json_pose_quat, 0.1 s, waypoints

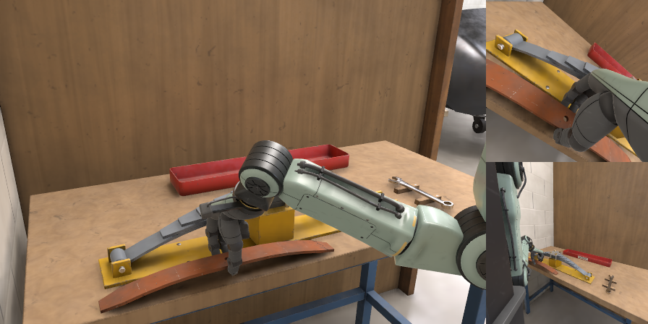R 524 75 40, 0 0 -100, 85 -52 0, 39, tips 20 26 148, 31 84 150, 8 85 150, -14 48 73. Base. Camera 85 653 516, 53 -77 -35, -82 -57 0
{"arm": {"position": [0.524, 0.075, 0.040], "rotation": [0.001, 0.872, 0.489, -0.001], "gripper": 0.039, "thumb": [0.020, 0.026, 0.148], "index": [0.031, 0.084, 0.150], "middle": [0.008, 0.085, 0.150], "ring": [-0.014, 0.048, 0.073]}, "base": [0.000, 0.000, 0.000]}

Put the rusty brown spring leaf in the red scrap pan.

{"arm": {"position": [0.524, 0.075, 0.041], "rotation": [0.001, 0.874, 0.485, 0.000], "gripper": 0.025, "thumb": [0.022, 0.055, 0.140], "index": [0.029, 0.068, 0.146], "middle": [0.007, 0.069, 0.144], "ring": [-0.014, 0.049, 0.071]}}
